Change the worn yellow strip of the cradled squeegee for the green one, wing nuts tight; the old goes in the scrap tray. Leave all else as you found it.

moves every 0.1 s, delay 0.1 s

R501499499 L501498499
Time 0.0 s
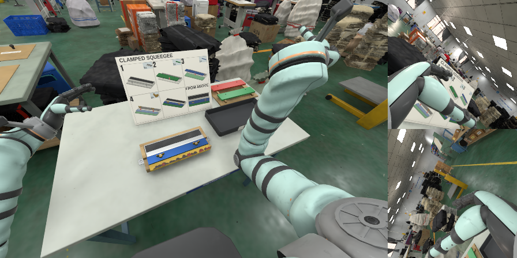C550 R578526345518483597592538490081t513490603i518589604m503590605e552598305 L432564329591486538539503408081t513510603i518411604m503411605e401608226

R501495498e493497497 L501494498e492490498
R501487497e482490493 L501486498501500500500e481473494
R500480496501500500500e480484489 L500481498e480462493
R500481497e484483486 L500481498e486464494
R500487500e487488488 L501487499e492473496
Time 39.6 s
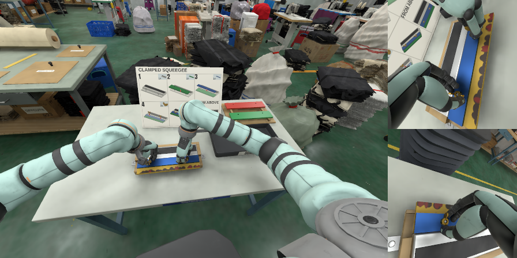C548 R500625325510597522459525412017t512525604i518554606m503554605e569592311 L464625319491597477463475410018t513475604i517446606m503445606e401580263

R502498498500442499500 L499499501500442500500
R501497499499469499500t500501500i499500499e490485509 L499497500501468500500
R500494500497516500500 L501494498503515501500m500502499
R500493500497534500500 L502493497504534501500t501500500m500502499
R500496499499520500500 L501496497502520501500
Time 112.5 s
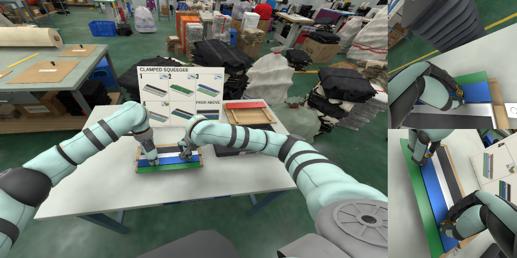C548 R500625325514597479449525582017t514525604i517554605m504555606e581587310 L464625321486597520444475579017t513476605i517446605m504446605e416578273

R501498501501550501500 L498498498500550500500
R500496499503510501500 L500495499498509500500t500499499i501501500
R499493496504466501500 L501493500496465500500
R499489495505447502500m500499499e523509488 L501489502495446499500
R500487495506443503500m500500499 L500488502495443497500i500499500
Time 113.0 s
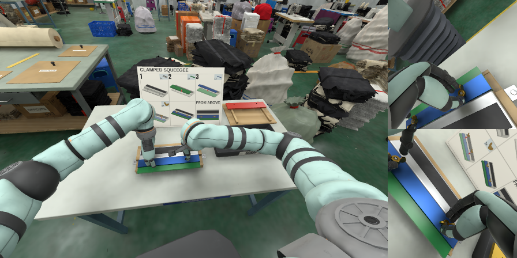C548 R500624325508598480463521590016t513525604i517554605m504553606e578586312 L464624321491598518458479588016t513475604i518447605m504446605e421576276

R501488496505442505500m500501500 L498489501496442495500
R501490497503442505500 L497490501498441495500e470513479
R501493497502442504500 L497493501499441496500
R502496498500442503500e498498502 L498496500500441497500
R502497499499442502500e487499507 L498498500501442498500
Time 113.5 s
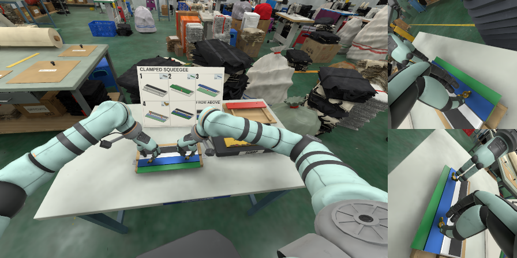C548 R501620324513599499401513509016t513525604i517554605m504554605e589585308 L464619321487599499401487503017t513475604i518446605m504446605e407579267

R502498499499442501500 L498498500501442499500
R501497499499442500500 L498498499501442499500e487504486
R501497500499443500500 L499498498502442500500
R501498500499443500500 L499499498501442500500
R501498500500442500500 L500498498501443499500
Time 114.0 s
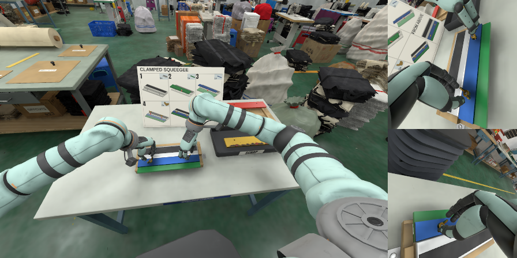C548 R502619325506599509446511417016t513525604i517554605m504554605e578582314 L463620321493599489452487413017t513475604i518446605m504446605e398581259

R501498501500442500500 L500498498501442500500
R500500501501446500500e468490508 L500500498500446501500e522502517
R500510499508465501500 L500510500494465499500
R500518497513486502500 L500518501488486497500
R501512497509496502500 L500512499491496497500
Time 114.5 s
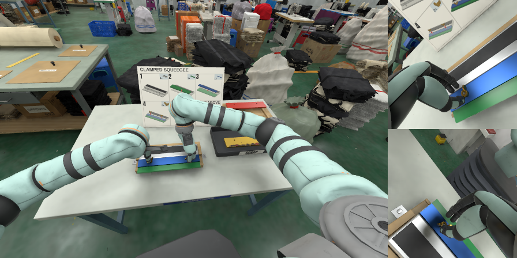C548 R502623326494598518527519406017t513525604i517554605m504554605e564578319 L463623321507598482533480408017t513475604i518446605m504446605e405582265

R500503498 L501503499
R499499499501500500500 L500499499
hold
R500498499
hold
R500498498500513500500 L501499499500514501500
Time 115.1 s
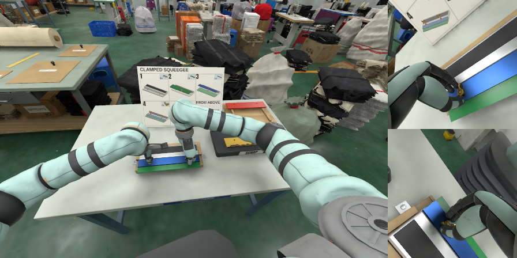C548 R502625326493597524529525407017t513525604i517554605m504554605e565582317 L463625321509597477534475409017t513475604i518446605m504446605e407582265

R499499497500537500500 L502499499500537500500
R498499497500553500500e517512492 L502498499500552500500
R498499497500557500500 L502498500500557500500
R498499498500558501500 L502499499500558500500
R498498499501558501500e521509489 L502499499500558500500e503502500
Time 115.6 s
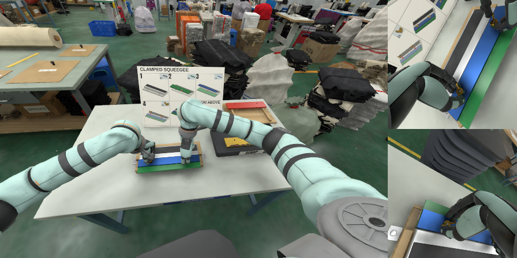C548 R502625325510597523463525410018t512524605i517554605m504554605e572585314 L463625321491597476469474408017t513475604i518445606m504446605e403583262

R498499500501558500500t502501500 L502499498499558499500
R497499500500558500500 L502499497499558499500t499500501
R498499501500557501500e514505493 L502499497500558500500i500502500e516499513
R498499501500557501500 L502498497500558500500
R499499501501558501500m499498499e505503496 L501498497500558500500
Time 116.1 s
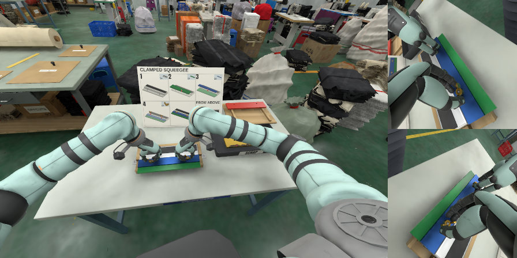C548 R501625325525597502404526492018t513524605i517554605m504555606e582588310 L464626321475597496404475486018t513476605i518445606m504446605e407583265

R499498501501558500500t501501500 L500498496500558500500
R499499501500558500500t500501500 L499499495500558500500t500500499i500502499
R500499502500558500500m500498499e487501505 L499499496500558500500
R501498502500558500500t499500500 L498498497500557501500i500501499
R501498502501558500500 L498498497500557501500
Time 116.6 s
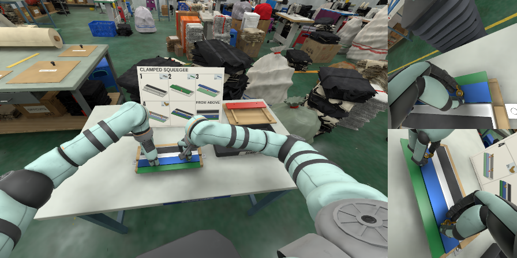C548 R500625325514597478449526582017t513525605i517554605m503555605e580588311 L464626320486597520444476580017t513475605i517447605m504446605e418579274

R500496500502532501500 L499497498499531500500
R499494497503486501500 L500494500497485499500
R499491495505454501500m500498500 L501491501496453499500e491501496
R500488495506443503500 L500488501495443498500i500500501e484504492
R501488496506442504500m500500501 L499488501495442496500i500499501
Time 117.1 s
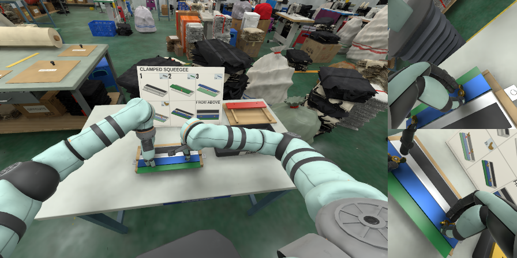C548 R500624325508598480463521590017t512525605i517554605m503553605e579587311 L464624320491598518457479588017t513476604i517447605m504446605e420576275

R501489496504442505500m500501500e522499490 L498489502497442495500
R501492496502442505500e514498494 L498492502498442495500
R501494498501442504500e504496501 L498495501500442497500
R502496499500443502500e492496507 L497498500501442498500
R502497499499442501500e483495511 L498498500501442499500
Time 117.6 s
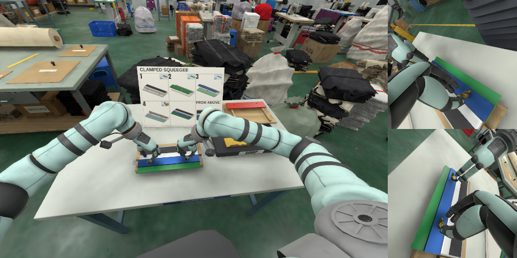C548 R501620324512599499401512509017t512525605i517554605m503554605e589586308 L464620321487599500401487503017t513476604i517446606m504446605e405581266

R502498499499442500500 L498498499501442499500e485505483
R501498500499442500500 L498498498501442499500
R501498500499442500500 L499498498502443499500
R501498500499443500500 L499499498501443500500e506504504
R501498501500443500500 L500499498501442500500
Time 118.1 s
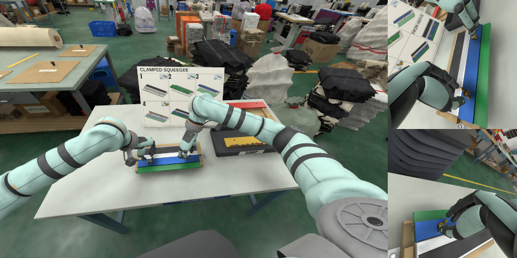C548 R502620325506599509447511416017t512525605i517554605m503554605e576581315 L463620321494599489451488413017t513476604i517446606m504446605e398582258

R501498501500442500500 L500499498501442501500
R501504500504454500500 L500504499497455500500
R500516498511476502500e493516494 L500514500490477498500
R500517496512505502500e506526489 L501516501488505498500
R499507496507535500500e513518490 L502508501494535499500
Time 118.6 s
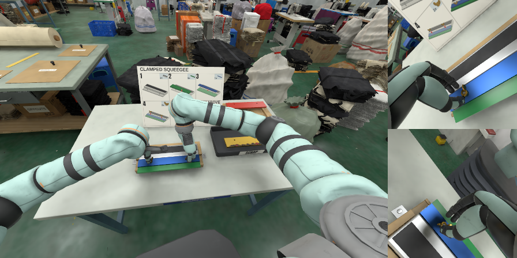C548 R502623326494598518528519406017t512525605i517554605m503554605e564579318 L463623320507598481533480408017t513476604i517446606m504446605e406583264

R498500497502553500500e517512491 L502501500499552500500
R498499498501558500500 L502498499500558500500
R498499498500558500500t501501500 L502498499500559500500
R497498499500558501500t502501500 L502499499500558499500e502503500
R497498500500558501500e519509490 L502499498500558499500i501502499
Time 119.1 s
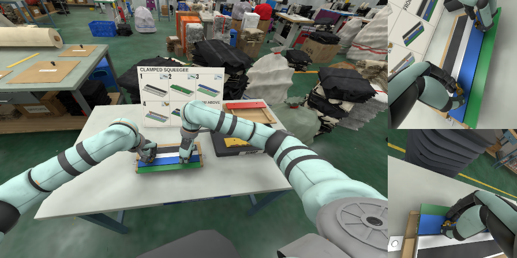C548 R502626325515597521445526421018t511524605i517554605m503555605e574586313 L463626321486597478449474418018t513476604i517445606m504446605e404585262

R498499500500558501500 L502499497500558500500
R498499501500558501500 L502498497500558500500
R498499501500558501500e510504494 L502498497500558500500e520496515
R498498501500558501500m501498500 L501498496500558500500
R499498501500558500500e498502499 L500499496500558500500
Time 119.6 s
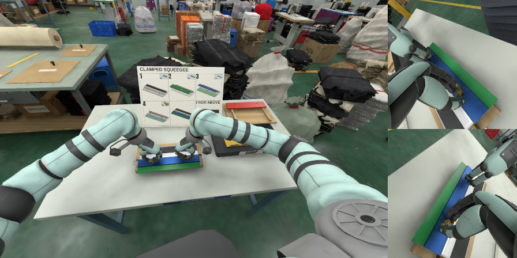C548 R501625325525597496404525513017t513524605i517554605m503555605e583588309 L464625321475597502404475508018t513476604i518445605m504446605e410584267

R500499502500558500500 L500499496500558500500i500502500
R500499502501558500500 L499498496500557500500
R500499501501558500500 L498498497500557501500
R501498501500558500500m499498500 L498498497500557501500
R500496500501532500500t499500500m499498500 L499497498499531500500e509490508
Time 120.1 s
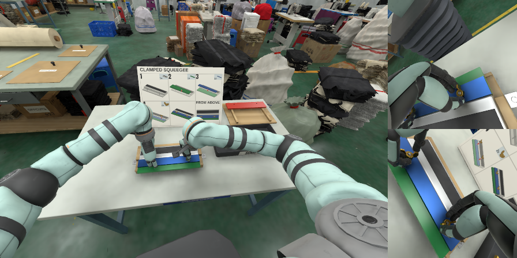C548 R500626326508597476468525591017t513525605i517554605m504555605e578587311 L464626320491597523463475590017t513476604i518446605m504446605e420579274

R499494498503486501500 L500494500497485500500
R499494497504467501500m499497499e513510491 L500493500497466500500
R500495497503479500500m500499499 L500495500498479500500
Rm500501500 Li500499500
hold
